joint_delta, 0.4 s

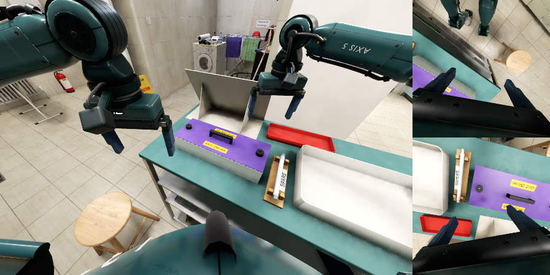R joints 109 35 -94 86 -75 98 -129, 504 -172 227, 0 0 -100, 0 100 0, 110. L joints 108 48 -79 126 115 -102 83, 315 157 243, 0 0 -100, 0 100 0, 110. Torso joints 392. Base. Camera 112 6 466, 74 5 -67, 6 -100 0

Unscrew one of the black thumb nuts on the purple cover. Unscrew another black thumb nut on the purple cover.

R502503490508503491692460 L474488510479477491364460 B500500500
